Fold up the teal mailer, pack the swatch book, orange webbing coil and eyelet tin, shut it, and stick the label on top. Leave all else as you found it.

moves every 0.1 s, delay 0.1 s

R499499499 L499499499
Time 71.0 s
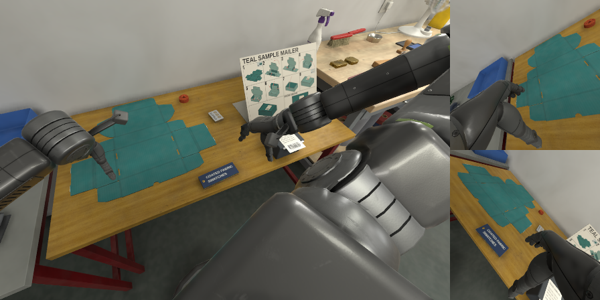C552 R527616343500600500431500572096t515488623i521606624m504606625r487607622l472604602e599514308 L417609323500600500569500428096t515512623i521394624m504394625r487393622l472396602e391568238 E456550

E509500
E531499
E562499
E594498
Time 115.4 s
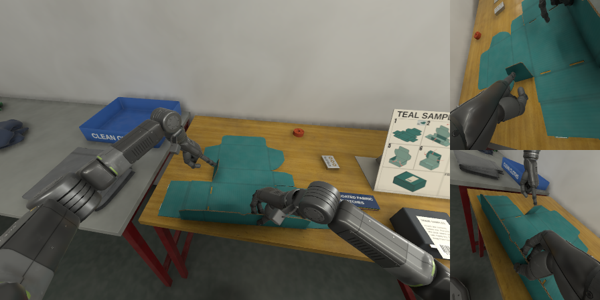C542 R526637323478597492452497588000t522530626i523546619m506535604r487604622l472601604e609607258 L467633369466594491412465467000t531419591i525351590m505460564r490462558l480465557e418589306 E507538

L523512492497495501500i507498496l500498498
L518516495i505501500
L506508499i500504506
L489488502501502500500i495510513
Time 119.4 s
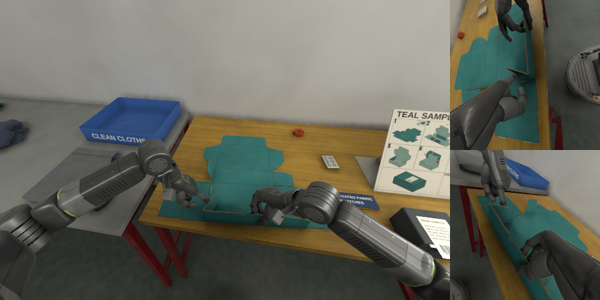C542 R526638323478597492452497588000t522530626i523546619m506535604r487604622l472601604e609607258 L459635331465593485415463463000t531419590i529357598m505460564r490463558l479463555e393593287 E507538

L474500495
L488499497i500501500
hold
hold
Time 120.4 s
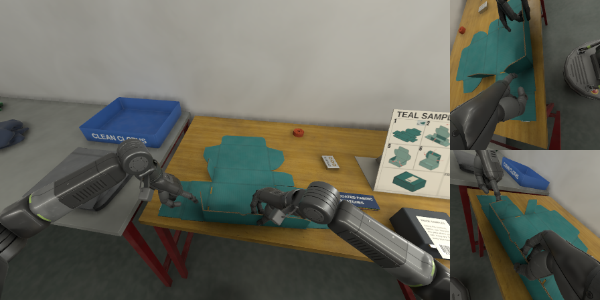C542 R526638323478597492452497588000t522530626i523546619m506535604r487604622l472601604e609607258 L452635330465593485415463463000t531419591i527357596m505460564r490463558l479463555e388591283 E507538

hold
L480492508501501498500
L459485517502502495500
R501504497503500499500 L449483519503502494500
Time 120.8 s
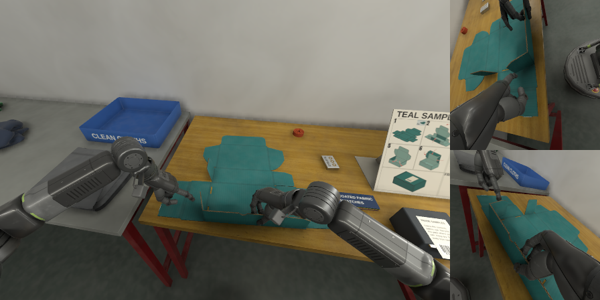C542 R526638323478597492452497588000t522530626i523546619m506535604r487604622l472601604e609607258 L444632334468594487413466464000t531419591i527357596m505460564r490463558l479463555e383587280 E507538

R500502496506500499500 L450488515503503494500
R501491497 L450498503502503494500
R501478499 L452510492501503495500
R500468501 L459520487501503497500
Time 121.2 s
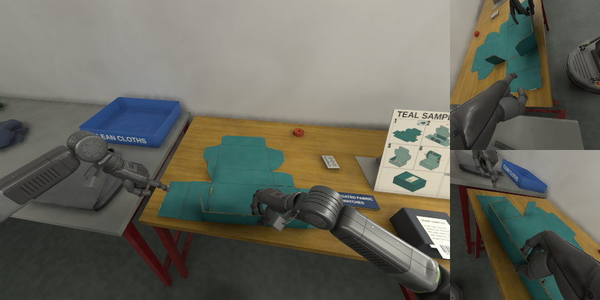C542 R526633322479598497452492588000t522530626i523546619m505535604r487604622l472601604e610607258 L423632336476597491409475467000t531419591i527357596m505460564r490463558l479463555e374579268 E507538

R500469501e503486513 L470526488501503498500
R501470502 L486530494501503499500
R502473503 L502529499501503500500
R501483502 L514521500500502500500
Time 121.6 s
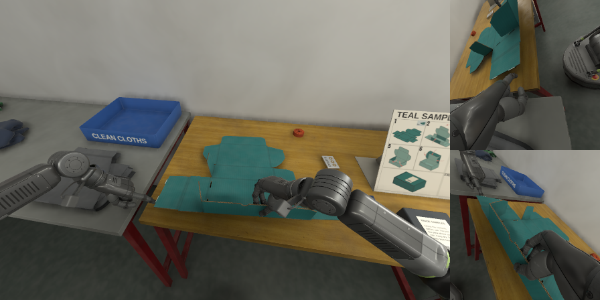C542 R527620324479598497452492587000t522530626i523546619m505535604r487604622l472601604e611601263 L416646333478597494407477471000t531419591i527357596m505460564r490463558l479463555e372579263 E507538

L520511499500501499500
L522506497501500496500
R501501499 L521504497502500494500
R501509498 L516494498502500495500
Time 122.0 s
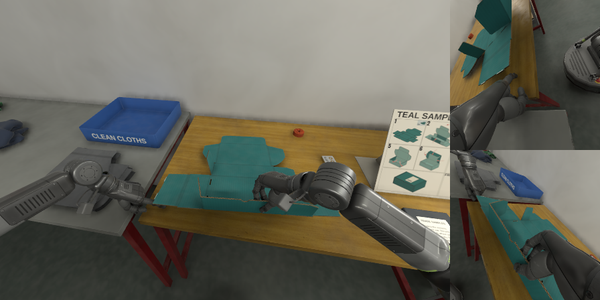C542 R526620324479598497452492587000t522530626i523546619m505535604r487604622l472601604e611601264 L424648333483598495406482471000t531419591i527357596m505460564r490463558l479463555e374583264 E507538

R501519497 L512482498
R501523497 L512476499i500500501
R501523497 L515476499i499502503
R501521497 L518477499500500502500i499503504e502497508
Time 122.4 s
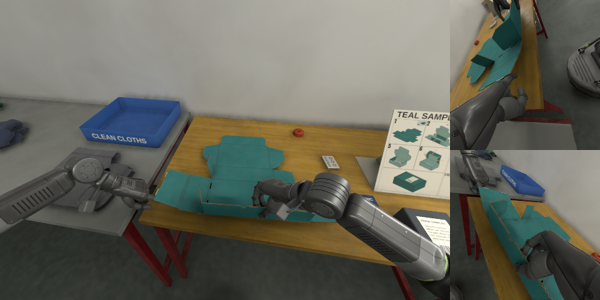C542 R526630323479598497452492588000t522530626i523546619m505535605r487604622l472601604e611605260 L430639332485599496406484471000t531419591i526358599m505460564r490463558l479463555e373582265 E507538

R500520498 L521478499499500503500i499501502e504499512
R500520498 L523480499i500499499
R500519498 L525482498499500502500i500496496
R501512499 L526484497i501496494
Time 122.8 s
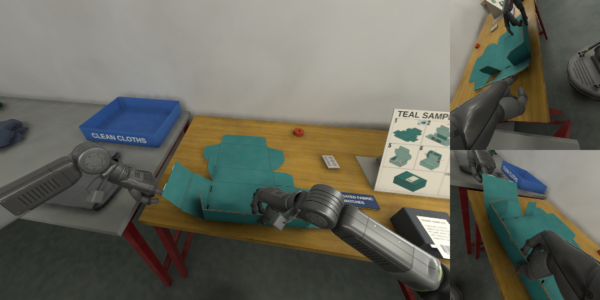C542 R526637322479598497452492588000t522530626i523546619m506535604r487604622l472601604e611608256 L439632332482598495406481471000t531419591i526359600m505460564r490463558l479463555e376582270 E507538

L527486497500500502500i502495494
L527488498
L528488498499500501500i503496494
L526490498499500502500i503496494
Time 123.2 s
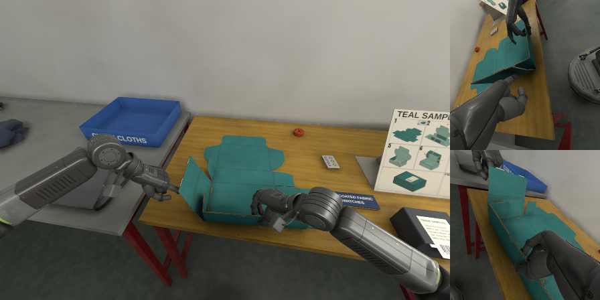C542 R526637322479598498452492588000t522530626i523545619m506535604r487604622l472601604e611608257 L450626331480598494407479471000t531419591i527356596m505460564r490463558l479463555e381585278 E507538

L524491500499501502500i502496494
L522491503499502502500
L521490506499502502500i500496494
L521492506499502503500i499496494
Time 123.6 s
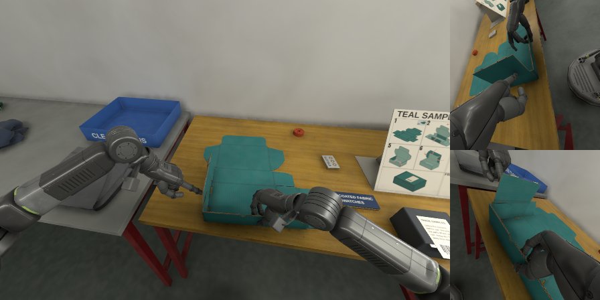C542 R526637322479598498452492588000t522530626i523546619m506534604r487604622l472601604e611608257 L459623332476597493407475473000t531419591i528357597m505460564r490463558l479463555e388588286 E507538

L522495504499502503500i498495494
L523501501499501504500i498495494
L523506499499501505500
Rm501493492 L517513499499501507500i502496494
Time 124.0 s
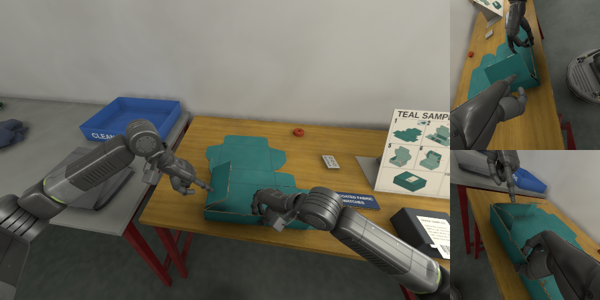C542 R527637323479598498453492588000t522530626i523546619m506534604r487604622l472601604e611608256 L467622333471595492408470475000t531419591i524354595m505460564r490463558l479463555e397589293 E507538

L507516500498500507500i505496494
L491501500499500501500i508496494
L475486500501500495500i509497494
L463486502502500494500
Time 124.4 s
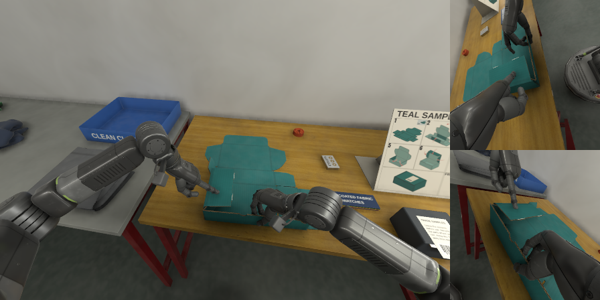C542 R526637322479598498453492588000t522530626i523546619m506534604r487604622l472601604e610608256 L464622333471595492408470475000t531419591i531350588m505460564r490463558l479463555e394589291 E507538

L455494503502500494500i503500499
L455506503501501496500i496500500
L457514503501500497500i490499500
L458517502i488498497
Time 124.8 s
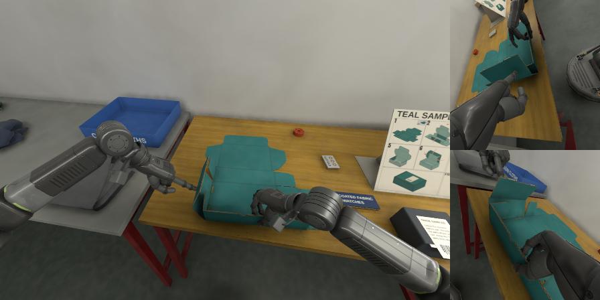C542 R526637323479598498453492588000t522530626i523546619m506534604r487604622l472601604e611608256 L446624335478597494406477475000t531419591i528352591m505460564r490463558l479463555e382585279 E507538

L459514501500499498500i495501501
L459509499500498499500i502505506
L462504497501497500500i504505507
L476501498i503503504
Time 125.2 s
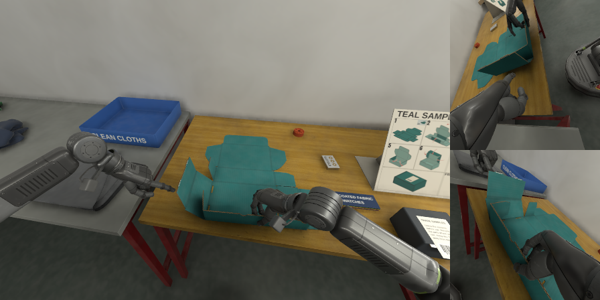C542 R526637323479598498453492588000t522530626i523546619m506534604r487604622l472601604e611608256 L428629334480598494406479472000t531419591i525355595m505460564r490463558l479463555e374579269 E507538

hold
Li501501501
hold
hold
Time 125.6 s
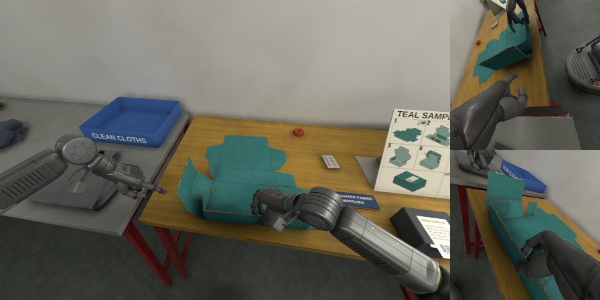C542 R526637323479598498453492588000t522530626i523546619m506534604r487604622l472601604e611608256 L426629334480598495407479471000t531419591i527357597m505460564r490463558l479463555e373578267 E507538

hold
L503479499499497501500t491537529i495535525m500499534r500500533l501501526
L506459498499493502500t484558534i494556529m499470562r498469563l497479551
L512451497499491501500i496549520r497463556l492462548
L519458495499490499500i499527505r498467526l494463525e502490509
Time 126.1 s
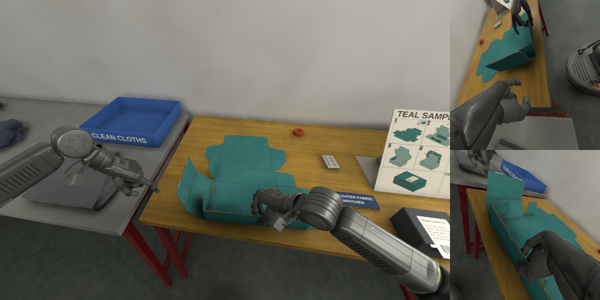C542 R526637323479598498453492588000t522530626i523546619m506534604r487604622l472601604e611608256 L429615334479597492410477464029t518467623i521407625m504439621r488441618l475446604e373576269 E507538

L532472493500489495500t497512501i500514501e503495508
L543487491501488492500t499509500i500513500e504504506
L549495491502487490500t499505500i500512500
L549498491502487489500t500501500i500503500
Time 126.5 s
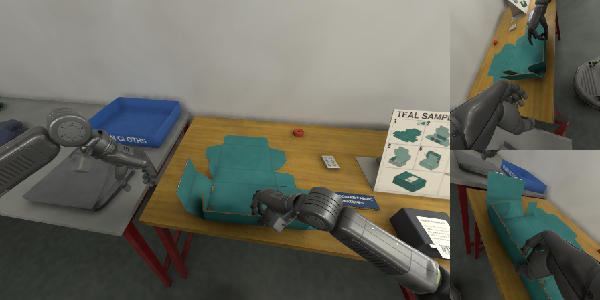C542 R526637323479598498453492588000t522530626i523546619m506534604r487604622l472601604e611608256 L443608331488599490415485450039t515480625i521423625m504430626r488430621l472428609e375576273 E507538

L549499490501488489500t500490498i500501499m500502499
L549499490501488489500t500496500i500502500m500499500
L550499490502488489500t500495500i500503500m500501500
L549500490502488489500t501490498i499507499m500502499
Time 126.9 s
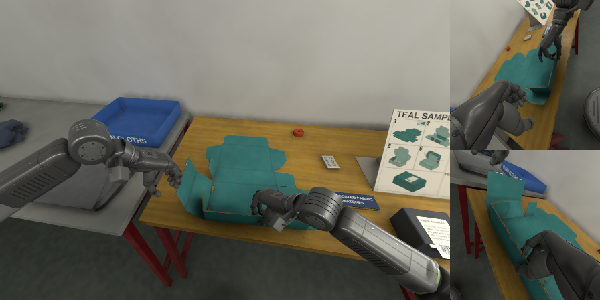C542 R526637323479598498453492588000t522530626i523546619m506534604r487604622l472601604e611608256 L465608327506600492424499435032t515476624i521427625m504430625r488429621l473427609e380583278 E507538

L547503491501490491500t500501500i500503500m500499500
L545507494501492493500
L542512496501495496500
L540517498
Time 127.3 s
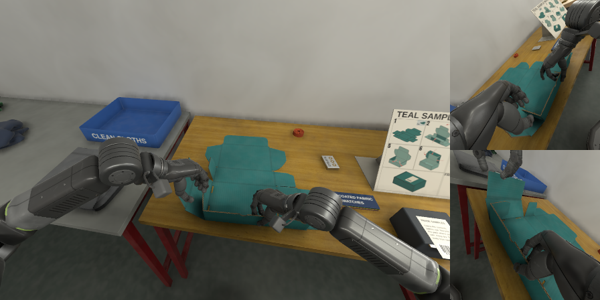C542 R526637323479598498453492588000t522530626i523546619m506534604r487604622l472601604e610608256 L487611323519598496434510425031t515476624i521430625m504430625r488429621l473427609e392594285 E507538

L538519500500499499500
L535522501
L523526500
L511529500
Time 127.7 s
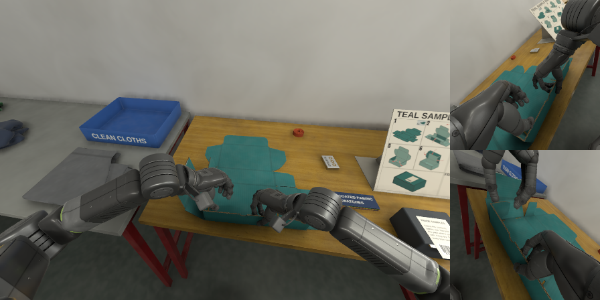C542 R526637323479598498453492588000t522530626i523546619m506534604r487604622l472601604e610608256 L501619323520598496435510425031t515476624i521430625m504430625r488429621l473427609e404603289 E507538

L503531499
L501531499
L500528500
L500523500
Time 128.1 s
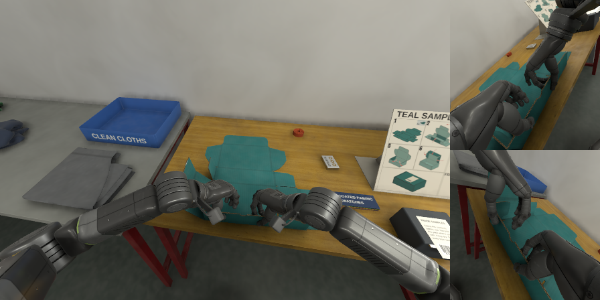C542 R526637323479598498453492588000t522530626i523546619m506534604r487604622l472601604e610608256 L502633323520598496435510425031t515476624i521430625m504430625r488429621l473427609e404609284 E507538

L499513500
hold
hold
hold
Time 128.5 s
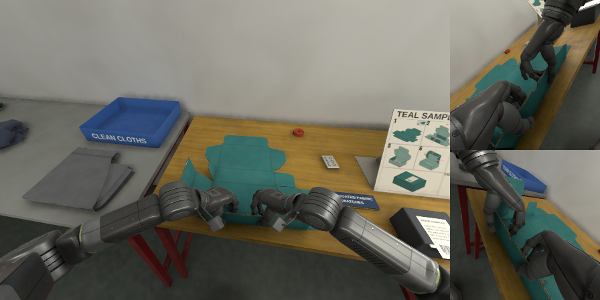C542 R526637323479598498453492588000t522530626i523546619m506534604r487604622l472601604e610608256 L502637323520598496435510425031t515476624i521430625m504430625r488429621l473427609e403610283 E507538

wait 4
L500499500t501485500i501507500m499508501r500487500l502496501
Lt504472494i500515496m500515494r501484502l503486498
Lt506464484i500515495m501515494r500484501l502485498
Lt501493498i499515494m501514492r500484499l500487498
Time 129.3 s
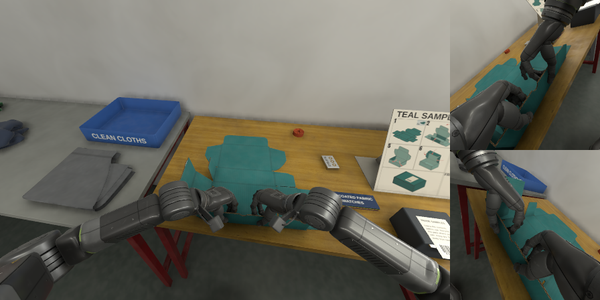C542 R526637323479598498453491588000t522530626i523546619m506534604r487604622l472601604e610608257 L502638323520598495435510425002t519459622i522442623m505443621r488414623l475415608e403610283 E507538

Lt502481493i499514494m500513492r499485499
Lt504469480i499514493m500513491r500488499l499494499
Lt505466478i499514493m501512490r500492500l499494498
Lm501511490l499494498
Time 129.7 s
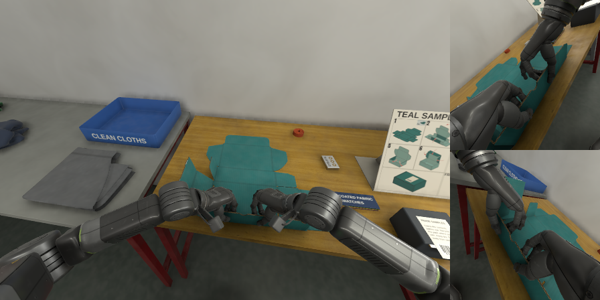C542 R526637323479598498453492588000t522530626i523546619m506534604r487604622l472601604e610608256 L502638323520598496435510424000t521458622i522443622m505452615r488397622l474405607e403610283 E507538

Lm499511490l499494498
L501497500m499511490
Ll499496498
hold
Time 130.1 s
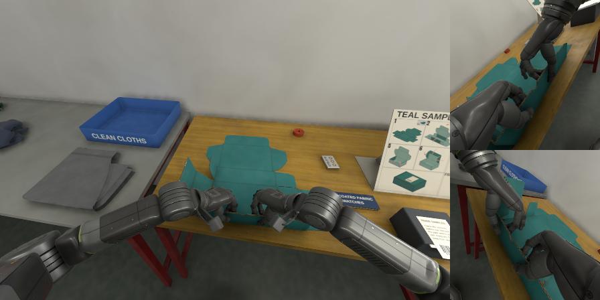C542 R526637323479598498453492588000t522530626i523546619m506534604r487604622l472601604e610608256 L502638323520598496435510425000t522458622i523444622m506452615r488395622l472399604e403610282 E507538

hold
R501504497 L503497500 B500500502
R504504497 L505497500500501500500 B500500505
R506504496499501500500 L508497500500502500500 B500500508
R509504495499502500500 L511497500500503500500 B500500511
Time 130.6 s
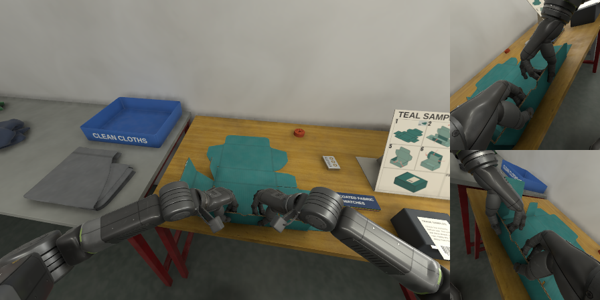C542 R527637323479598498453492588000t523530626i523546619m506534604r487604622l472601604e611607256 L503638323519598496434510425000t522458622i523444622m506452615r488395622l472397603e404610283 E507538

R511504494500503500500 L513497500500503499500 B500500515
R512504494500503500500 L515497500501503499500 B500501517
R514504493499504500500 L516497500501504500500 B499501519
R514504493499504499500 L517497500500504500500 B499501520
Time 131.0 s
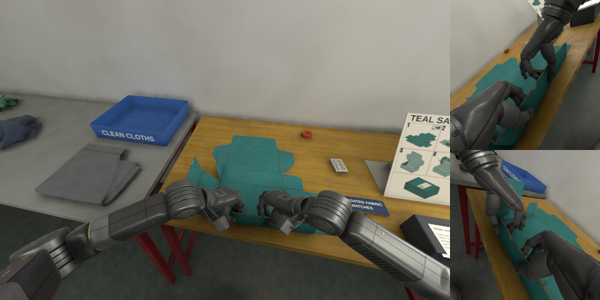C542 R532637321478598499457491590000t522530626i523546619m506534603r487604622l472601604e614606252 L508638323519598495431510429000t523458622i523444622m506452614r488395622l472397603e408611285 E507538

R515504492499504500500 L517497499500504500500 B500500521
R515504492499504500500 L518497498500504499500e513499510 B500500522
R515504492499504500500 L518497498500504499500 B500500522
R515504492499504500500 L518496498500505499500 B500501521
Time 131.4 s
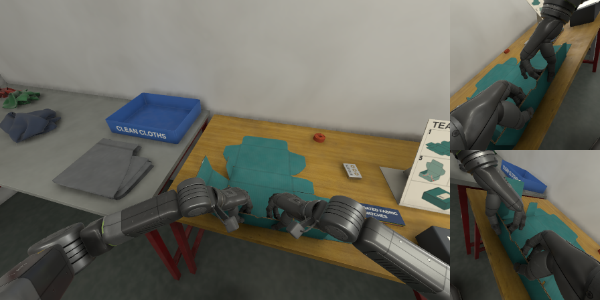C542 R540637319478598500464492593000t522530626i523546619m506534603r487604622l472601604e619604246 L515638322519598494426510434000t523458622i523444622m506452614r488395622l472397603e414611289 E507538

R513504492499504500500 L516497498500504500500 B500501520
R512504492499504499500 L515497498500504500500 B499500518
R510504493500503499500 L513497498500503499500 B499500516
R509504493500502500500 L511497498500502499500 B500500513
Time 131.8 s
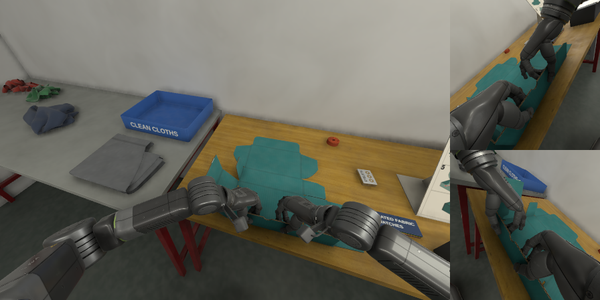C542 R545637316479598502470492595000t522530626i523546619m506534603r487604622l472601604e622601241 L521638321518598492422510438000t523458622i523444622m506452614r488395622l472397603e419611292 E507538

R506504494499502500500 L509497498500502500500 B500501510
R504504496 L507497500 B500500507
R501504497 L504496500500501499500 B500500504
hold
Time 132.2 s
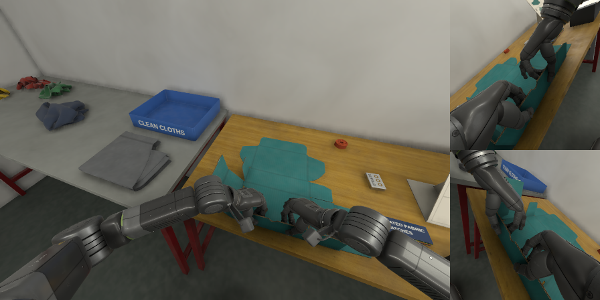C542 R548637315479598502472492596000t522530626i523546619m506534603r487604622l472601604e624600239 L524638321518598492421510440000t523458622i523444622m506452614r488395622l472397603e421611293 E507538

hold
hold
E492503
E468512
E439524
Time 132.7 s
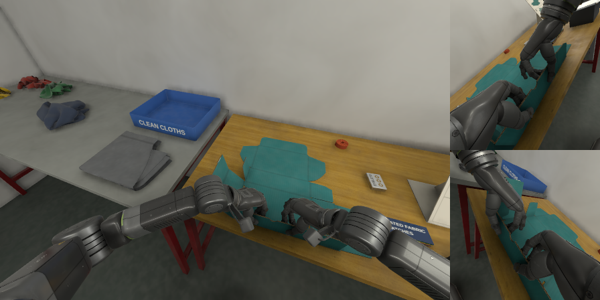C543 R544637317479598501468492594000t522530626i523546619m506534603r487604622l472601604e623600244 L520637322518598493423510437000t523458622i523444622m506453614r488395622l472397603e418611289 E505539

E417533
E416534
E436525
hold
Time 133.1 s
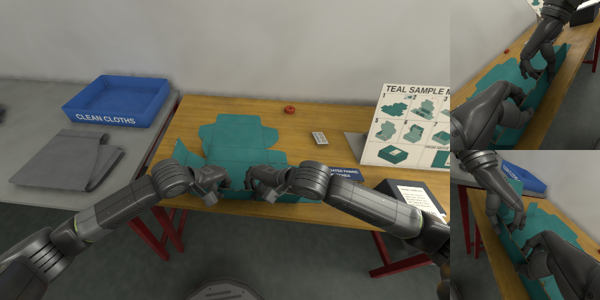C550 R515634327479598495441492580000t522530626i523546619m506534603r487604622l472601604e612597281 L491635324520598498445510417000t523458622i523444622m506453614r488395622l472397603e403608263 E488546

hold
hold
hold
hold
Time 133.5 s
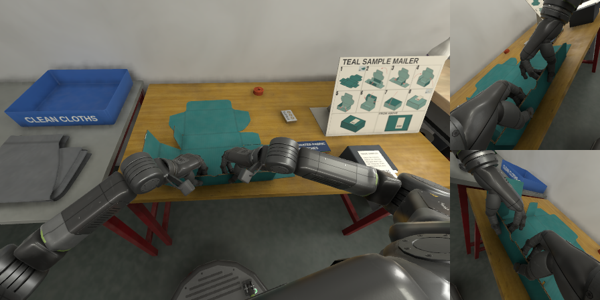C552 R507634328480598493434492575000t522530626i523546619m506534603r487604622l472601604e608596290 L483634323520598500452510413000t523458622i523444622m506453614r488395622l472397603e401608255 E483548

hold
Rt496523493 L501497501
R500501497t497511498i498496498m500497497l500501500 L501500501
R500499497t500499500i500501500m500499500 L501502500
R499499498m500501500r500501500 L500503500
Rt500498500i501502500m500501500r500502500l500501499
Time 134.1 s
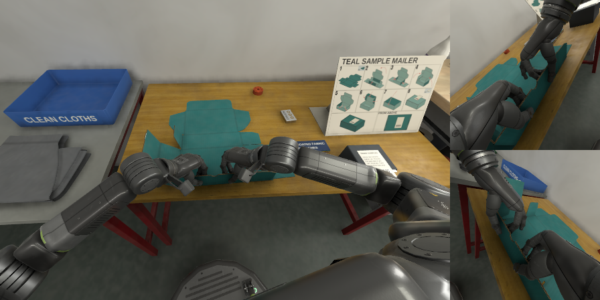C552 R507634328480598493434492575000t523528626i523547619m506535604r487605622l472602603e608596291 L483634324521598501452511413000t523458622i523444621m506453614r488395622l472397603e401608255 E483548

Rt500498499i501502500m500502500l500502499
R499497499t499497499i502505501m500506504
R499488499t496494499i501517504m499520513
R500478500t494496500i499523506m499518514l500501500
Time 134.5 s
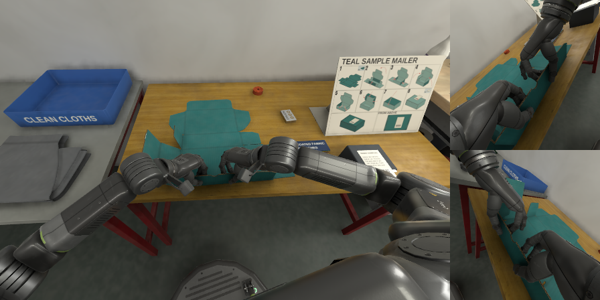C552 R507632328480598493434492575009t522525625i525554621m505543610r487606622l472604602e608596291 L483634324521598501452511413000t524458621i523444621m506453613r488395622l472397603e401608255 E483548

R500473500t495498500i497517505m499520513
R500472500t496500500i497506502m500515508
R503468499m500512505l500501500
R508466498500498498500t498501499m500507503l499500500
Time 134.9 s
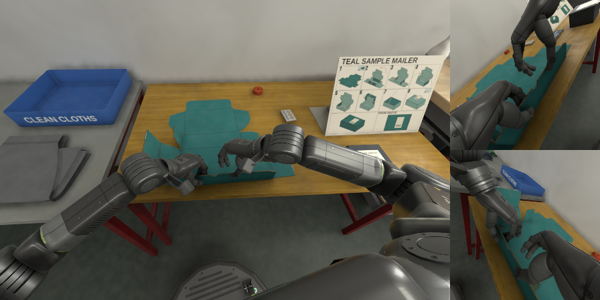C552 R508618327480598493434492575031t516523625i522570625m504567624r487606622l472604603e608592294 L483634324521598501452511413000t524458621i523444621m506453613r488395622l472397603e401608255 E483548

R522476500499495493500i499500500m500504502l500499501
R535489503498493490500r500499500l500498501
R542496505498492489500r500498500l501497502
R542498505498492488500r500497500l500497501
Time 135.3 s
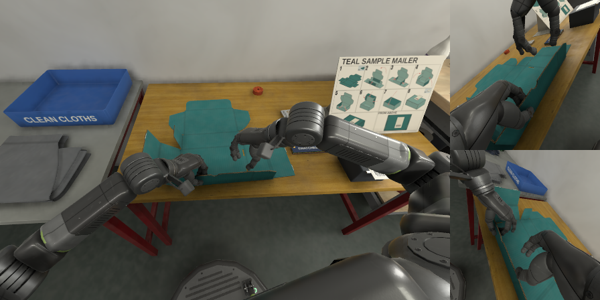C552 R521613328493599490427502568032t515523624i521570625m504570626r487605622l472600605e615580293 L483634324521598501452511413000t524458621i523444621m506453613r488395622l472397603e401608255 E483548

R542498505498492488500r500496500l500498501
R541498505497492488500r500496500l500498501
R542499505497492487500r500496500l500496502
R539499505498492488500r500496500
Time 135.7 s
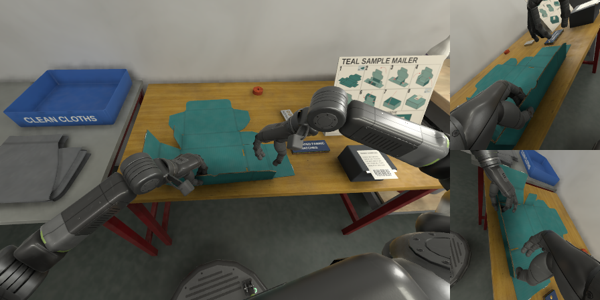C552 R540613330513598486421519559032t515523624i521570625m504570626r487600622l472597606e622571288 L483634324521598501452511413000t524458621i523444621m506453613r488395622l472397603e401608255 E483548

R524499503499495493500r500496500l500496502
Rr500496500l500497501
Rr500496500l500496501
Rr500495500l500497501
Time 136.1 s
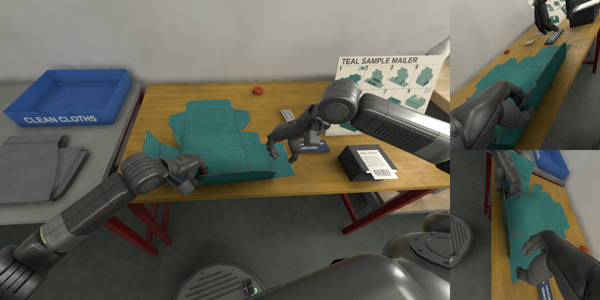C552 R547613331520597486420524555032t515523624i521570626m504570626r487595622l472592608e623568286 L483634324521598501452511413000t524458621i523444621m506453613r488395622l472397603e401608255 E483548

Rr500495500l500497501
Rr500495500l500496501
Rr500496500l500495501
Rr500496500l500496500
Rr500496500l500496500
